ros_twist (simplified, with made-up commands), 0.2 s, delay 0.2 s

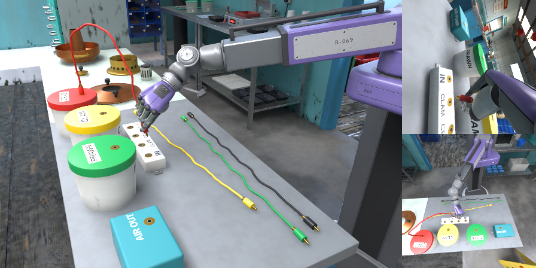R 663 -409 99, 33 -39 -86, 85 52 10, 0, tips 16 37 122, 16 62 122, 7 32 69, -8 28 64, -17 31 56. Base. Camera 1045 359 521, -54 -70 -47, -80 61 0

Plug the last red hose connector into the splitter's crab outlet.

twist: {linear: {x: -0.006, y: -0.126, z: -0.030}, angular: {x: -0.59, y: -0.26, z: 0.18}}
gripper: {position: 0.000}
thumb: {thumb_x: 0.000, thumb_y: 0.000, thumb_z: 0.000}
index: {index_x: 0.000, index_y: 0.000, index_z: 0.000}
middle: {middle_x: 0.000, middle_y: 0.000, middle_z: 0.000}
ring: {ring_x: 0.000, ring_y: 0.000, ring_z: 0.000}
little: {little_x: 0.000, little_y: 0.000, little_z: 0.000}
cmd_vel: {linear: {x: 0.000, y: 0.000}, angular: {z: 0.00}}
